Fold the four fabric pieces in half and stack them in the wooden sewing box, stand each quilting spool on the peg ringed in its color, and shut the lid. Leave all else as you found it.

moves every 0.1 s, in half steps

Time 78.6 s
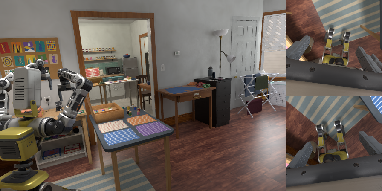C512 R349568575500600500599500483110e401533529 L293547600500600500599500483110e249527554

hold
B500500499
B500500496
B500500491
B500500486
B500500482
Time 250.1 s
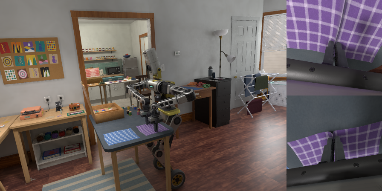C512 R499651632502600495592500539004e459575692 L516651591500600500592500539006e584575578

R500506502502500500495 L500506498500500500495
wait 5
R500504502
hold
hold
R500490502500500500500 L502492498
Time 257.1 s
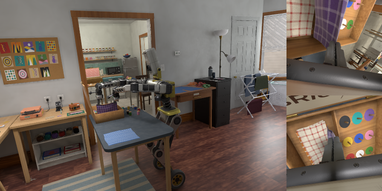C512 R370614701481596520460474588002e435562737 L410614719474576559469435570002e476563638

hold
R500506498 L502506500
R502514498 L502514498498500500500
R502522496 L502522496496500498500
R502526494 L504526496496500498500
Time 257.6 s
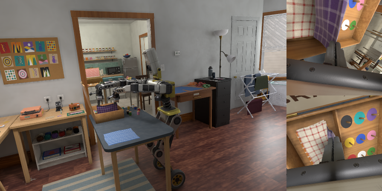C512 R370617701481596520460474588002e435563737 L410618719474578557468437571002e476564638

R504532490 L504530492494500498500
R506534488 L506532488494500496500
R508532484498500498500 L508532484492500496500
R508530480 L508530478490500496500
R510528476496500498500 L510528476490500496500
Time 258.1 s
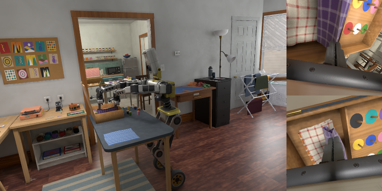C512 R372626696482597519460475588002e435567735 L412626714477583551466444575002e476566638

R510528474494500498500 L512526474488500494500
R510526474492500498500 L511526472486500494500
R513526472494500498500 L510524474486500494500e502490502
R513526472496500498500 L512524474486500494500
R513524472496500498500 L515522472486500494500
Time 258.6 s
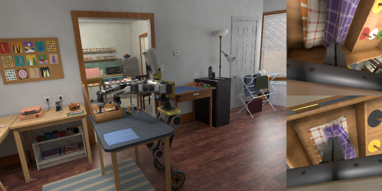C512 R375633690484598514460481589002e436571731 L415633708482589542463454581002e476565637

R513522472 L513520470486500494500
R513520470498500500500 L513518472488500494500
R511516472 L513516472490500496500
R510512476 L510512474492500498500
R508508482 L508508482
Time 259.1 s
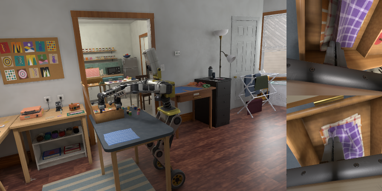C512 R379638682485598513460482590002e437574726 L419638700485594532462465586002e476564635

R506506486 L506506488498500498500
L504504494498500498500
hold
hold
L500500500
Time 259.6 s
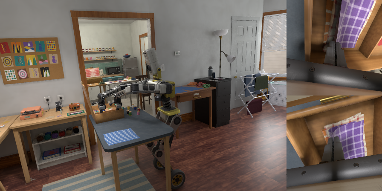C512 R379639680485598512460482590002e438575725 L420638698486594531462466586002e477564634

R500500500500500500532 L500500500500500500525
R498500502 L498500502
R498500504 L498498504
R498500504
R498498502 L500498502
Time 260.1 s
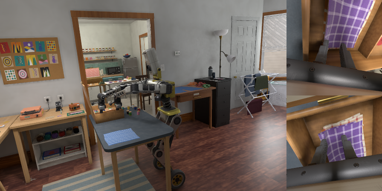C512 R379638681485598512460482590034e438575725 L419638699486594531462466586027e476564635

R500492500 L500494498
R504484498 L502486496
R504476496 L504476492
R506468494 L504468490e504476488
R506468496 L502468490e506474488
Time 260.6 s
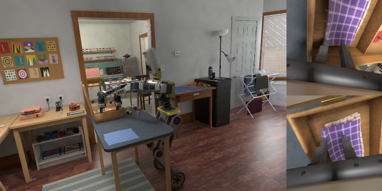C512 R380632680485598512460482590034e437572726 L420632697486594531461466586027e477560633

R504474498 L504476492e504480492
R502486498 L502486496
hold
hold
hold
R502484500498502498500 L506484496498502500500
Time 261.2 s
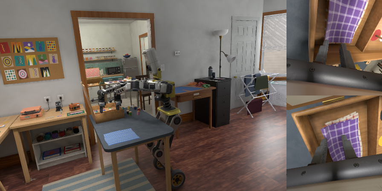C512 R380630680485598512460482590034e437570726 L420630696486594531462466586027e478557631

R504464500496502496500 L512464494496504498500
R508446502494504496500 L518446490494506498500
R512438502492506494500 L524436486492508498500
R514436504492506492500 L526440477490508496500
R516444504492506492500 L527454469488510494500e514464488
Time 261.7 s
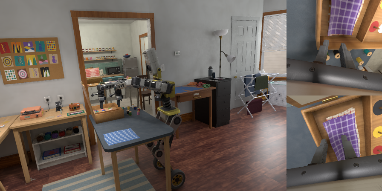C512 R383615680490599507463490592034e437563730 L426616693490596526466472590027e481548628

R516460508494508494500 L525478458488516496500e514474480
R516474510496510496506 L525496448490520498500e515486466
R516482510498512496500 L529504437492522498500e517492454
R518486510500512496500 L531506429492522498500e521494446
R518488512500512496500 L533506423490524498500e525496444
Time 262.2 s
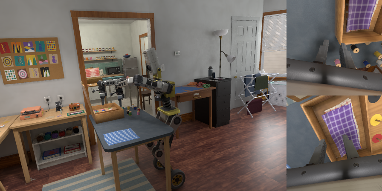C512 R387608683495600504472494596040e436559736 L434613677496598518483482597027e486544618

R520490514498512496500 L536508419490524498500e531494443
R520490514498512496500 L536510417492522498500e533496443
R520492514498512496500 L536510417492522500500
R520494512500512496500 L535512423492522500500
R520496514500512498510 L531512427492520498500
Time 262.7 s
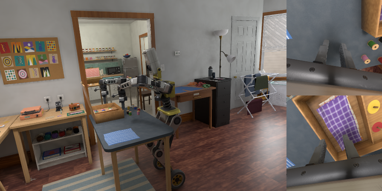C512 R392605687499600503482496598040e435558743 L443616657499599511503489599027e495543601

R520496512498510498500 L527516425492518498500e535502459
R520496512498510498500 L523522422494518500500e537504459
R522496512498510500500 L519526422494516502500
R522498512498508500500 L518530420494516502500
R520498512498508500500 L515534422494518500500
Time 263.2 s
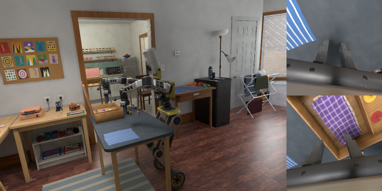C512 R398604690499600502492498600050e435557751 L450621635500600505520495598027e506546589

R520498510498510500500 L513538426496518500500
R520498510498510498500 L511542434496516500500e524516476
R522498512498510498500 L511544442494516502500e518516482
R522500512498510500500 L509548450494514502500e516522482
R522502508500510500500 L511554458498510500500e508530486
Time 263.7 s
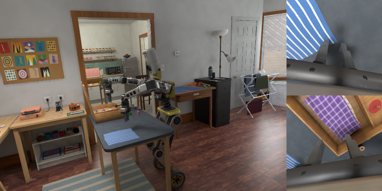C512 R404604694500600500502500600050e436557758 L453634615500600500537500593027e512552583

R518504506500510500500 L509558468500508500500e504528490
R516506508500510500500 L506558474500506500500e502536490
R514506508500508498500 L504548484500504500500e502544490
R510504504500504498500 L502536490
R506502502500502500500 L500520494498502500500
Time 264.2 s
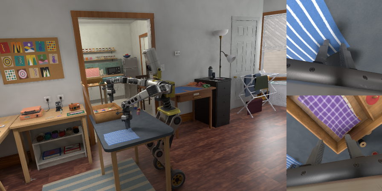C512 R409605695500600500510500600050e437558762 L455648609500600500542500591027e513562580

R502500500
hold
hold
hold
L500506500
L500512500
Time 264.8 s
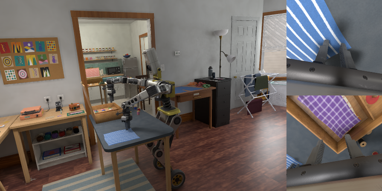C512 R409605696500600500510500599050e437558762 L455649609500600499542500591027e513562580

L500512500
L500508500
L500506500
hold
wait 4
L504506506
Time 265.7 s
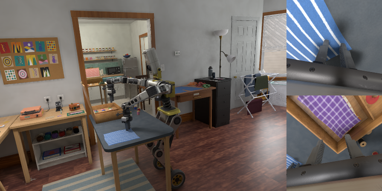C512 R409605696500600500510500599050e437558762 L455651609500600500543500590027e512563580

L506504512
L510504522
L515506530
L519506538502500500500
L521506544
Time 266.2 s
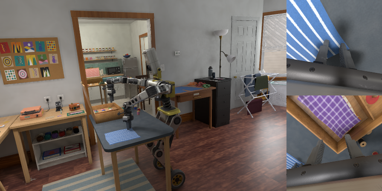C512 R409605696500600500510500599050e437558762 L457651614500600499542501591026e512563580

L523506546
L523506548
L523506548
L525506548
L525506546
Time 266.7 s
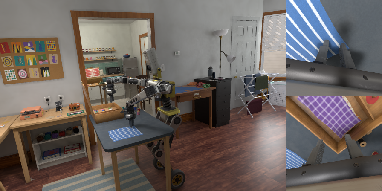C512 R409605695500600500510500599050e437558762 L463651627499600500542501591026e509562582

L523506546
L523506546
L525506546
L525506546
L523506546
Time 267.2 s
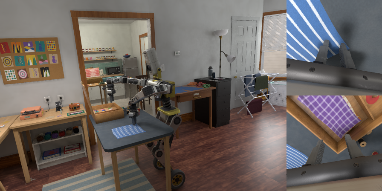C512 R409605695500600500510500599050e437558762 L468651638499600500542501591026e504563586

L521506542
L519506536
L515506526
L512504520
hold
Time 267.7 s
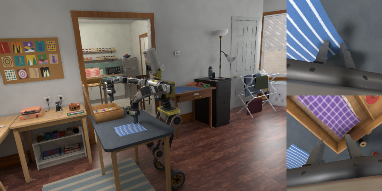C512 R409605695500600500510500599050e437558762 L472651646500600500542500591026e501563589

hold
hold
R506500494500506500500 L502494500
R512500484500512500500 L500482498500502500500
R520500474500518500500 L494468492500506500500
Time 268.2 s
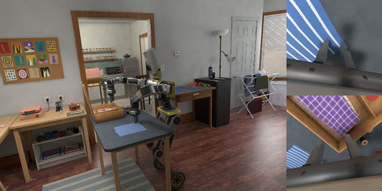C512 R410605694500600500515500599050e437557761 L472649646500600500543500590027e501562588

R527500467500522500500 L492462484500508498500
R533500461500528500500e499488474 L491466474500514500500
R537502455500530500500 L489474462500520500523
R539504451500532500500 L489480444500524500500
R537508449500532500500 L489482428500526500500
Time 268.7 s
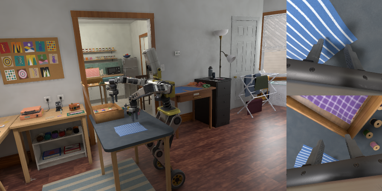C512 R419605683500600500541500591050e436555753 L469641637500600500557500582050e509558583

R539512449500530500500 L490484416500526500500e555492469
R539514447500532500500 L490486410500526500500e557492471
R539516447500532500500 L492490410500526500500
R537518447500532500500 L494492412498526500500
R537520447500532500500 L497494424498526500500
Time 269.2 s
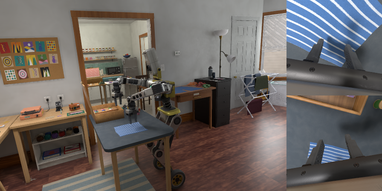C512 R430609668500600501566500575050e436556739 L467637613500600500575500566050e524558575

R537520447498530500500 L497496438500526500500
R535524447498526500500 L499500452500522500500
R535530445500522500500 L501504466498518500500
R537538443500520500500 L500508474498514500500
R537546441500520500500 L502512476500512500500
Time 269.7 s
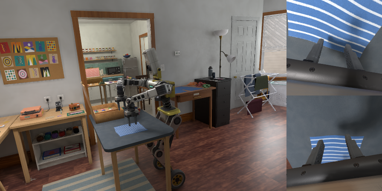C512 R439616654500600501581500558050e439559724 L467637601500600500586500551050e530560573

R535554443500518500500 L502516478500512500500
R533560447498518500500 L502520482500512500500
R525564456498518500500e519528454 L500520488500512500500e498502500
R519564466500516500500 L500520494500510500500
R512564476500510500500 L500520498500506500500
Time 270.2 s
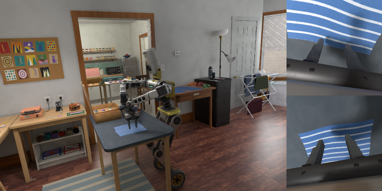C512 R448632640500600501591499542050e444567710 L467642596500600500591500541050e530562573

R508560486498504500500 L500520500
R504548492498502500500 L500516500
R500536496 L500512500
R500520498
R500506500 L500502500
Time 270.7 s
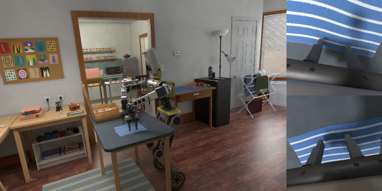C512 R450646637501600500592499539050e446574707 L467646596500600500592499539050e529563573

hold
hold
R500504500 L500504500
R502508500500502502500 L502508500
R504510502 L502508500
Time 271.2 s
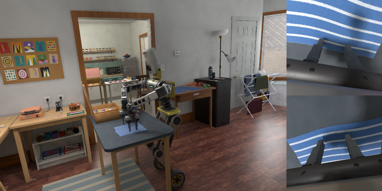C512 R450647637500600500592500538050e446574707 L468647596500600500592499539050e529564573

R504510502 L502508500498502500500
R502510502 L500508500
R502508500 L500508500
R502504500
L502502500
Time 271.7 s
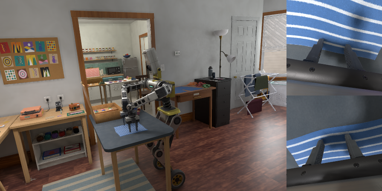C512 R450649637500600500592500538050e446575707 L468649596500600500592500538050e529564573

R500500500
hold
R500502500
R500506500 L500506500
R500508500 L500512500
L500512500
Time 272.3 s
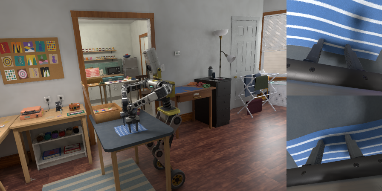C512 R451650637500600500592500538050e446576707 L468651596501600500592500538050e529565573

L498508500500500502500
R500502500
R500504500
R500504500
R500504498
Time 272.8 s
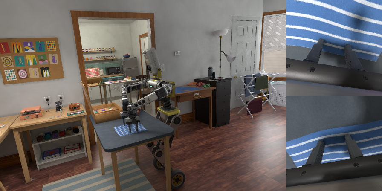C512 R451651637500600500592500538050e446576707 L468651596500600499592500538050e529565573

R498504498
R498504500
hold
R498504500
R498506500
R498506500500500500493 L500504500500500500493
hold
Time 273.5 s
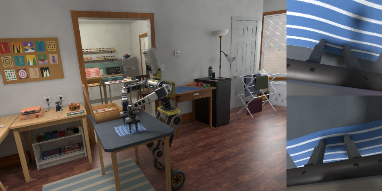C512 R451651637500600500592500538044e447576706 L468651596500600499592500538043e529565573

L498506500
hold
R498504500500500500494 L498506500500500500495
hold
R498506500500500500494 L500506500502500500493
hold
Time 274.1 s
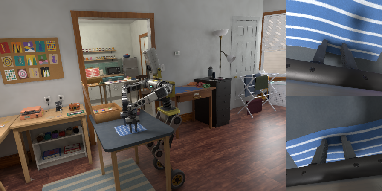C512 R451651637500600500592500538033e447576706 L468651596500600500592500538033e529565573

R498506500500500502494 L500506500500500500494
hold
R498506500500500500494 L502506500500500500494
hold
R498504500500502500494 L500508500500500500494
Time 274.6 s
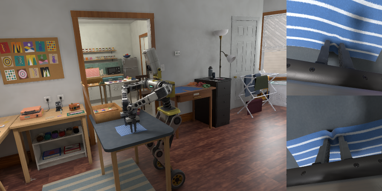C512 R451651637500600500592500539022e447576706 L468651596500600499592500539022e529565573

R498506500
R498506500500500500494 L500506500500500500493
hold
R498506502500500500496 L500506500500500500497
hold
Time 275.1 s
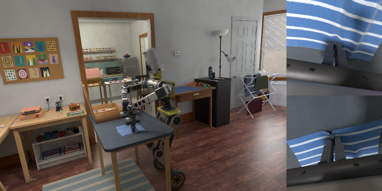C512 R451651637500600500592500538006e447576706 L468651596500600499592501539006e529565573

R498508502500500500495
hold
R498506502 L500508498502500500495
hold
hold
